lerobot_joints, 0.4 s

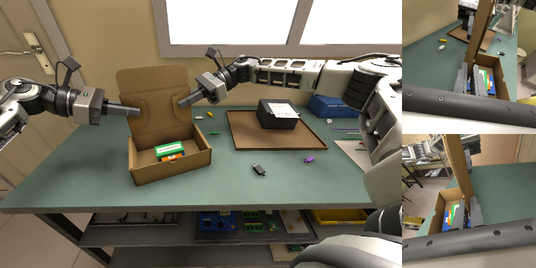R joints 100 60 -105 82 -14 62 -86, 510 -192 929, 11 93 -34, 99 -12 0, 7. L joints 72 17 -56 66 -59 69 -61, 528 -62 929, -13 -93 -34, -99 14 0, 8. Torso joints 252. Base. Head -28 38. Camera 116 -41 1138, 69 -38 -61, -48 -88 0
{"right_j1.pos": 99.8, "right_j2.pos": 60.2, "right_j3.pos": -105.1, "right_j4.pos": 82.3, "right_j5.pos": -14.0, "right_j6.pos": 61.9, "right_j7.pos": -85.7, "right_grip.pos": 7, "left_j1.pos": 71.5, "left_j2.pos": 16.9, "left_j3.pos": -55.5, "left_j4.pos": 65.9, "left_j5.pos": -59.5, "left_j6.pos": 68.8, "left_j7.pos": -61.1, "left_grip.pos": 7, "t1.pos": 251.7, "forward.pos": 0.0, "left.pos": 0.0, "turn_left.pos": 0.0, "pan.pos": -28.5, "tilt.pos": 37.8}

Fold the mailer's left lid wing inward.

{"right_j1.pos": 100.0, "right_j2.pos": 61.7, "right_j3.pos": -105.2, "right_j4.pos": 83.4, "right_j5.pos": -14.3, "right_j6.pos": 61.2, "right_j7.pos": -85.3, "right_grip.pos": 27, "left_j1.pos": 71.5, "left_j2.pos": 16.9, "left_j3.pos": -55.6, "left_j4.pos": 66.1, "left_j5.pos": -59.6, "left_j6.pos": 68.7, "left_j7.pos": -61.0, "left_grip.pos": 8, "t1.pos": 251.6, "forward.pos": 0.0, "left.pos": 0.0, "turn_left.pos": 0.0, "pan.pos": -28.3, "tilt.pos": 37.8}
